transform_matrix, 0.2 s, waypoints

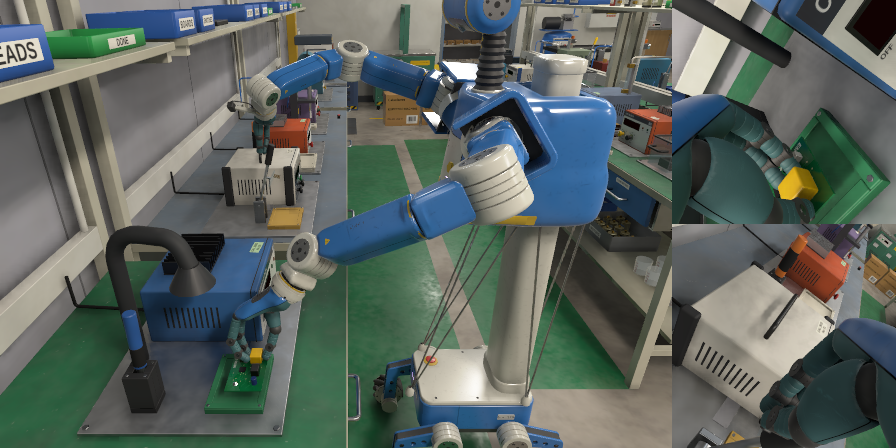R 661 -203 240, 14 0 -99, 0 -100 0, 0, tips 15 41 124, 22 51 126, 4 49 125. L 570 493 58, 4 25 -97, -100 0 -4, 19, tips 15 -29 124, 22 -63 125, 4 -64 125. Base. Camera 396 1168 655, 3 -90 -44, -100 -2 -2
right matrix: 0.990 -0.004 0.142 0.661 -0.004 -1.000 0.001 -0.203 0.142 -0.001 -0.990 0.240; gripper: 0.000; thumb: 0.015 0.041 0.124; index: 0.022 0.051 0.126; middle: 0.004 0.049 0.125
left matrix: 0.013 -0.999 0.040 0.570 -0.967 -0.003 0.254 0.493 -0.254 -0.042 -0.966 0.058; gripper: 0.019; thumb: 0.015 -0.029 0.124; index: 0.022 -0.063 0.125; middle: 0.004 -0.064 0.125
base: 0.000 0.000 0.000

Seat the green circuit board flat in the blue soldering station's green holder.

right matrix: 0.990 -0.004 0.141 0.662 -0.004 -1.000 0.000 -0.203 0.141 -0.001 -0.990 0.240; thumb: 0.015 0.044 0.123; index: 0.021 0.048 0.125
left matrix: 0.014 -0.999 0.040 0.584 -0.967 -0.003 0.256 0.489 -0.255 -0.042 -0.966 0.043; gripper: 0.005; thumb: 0.016 -0.042 0.121; index: 0.021 -0.056 0.123; middle: 0.004 -0.060 0.124
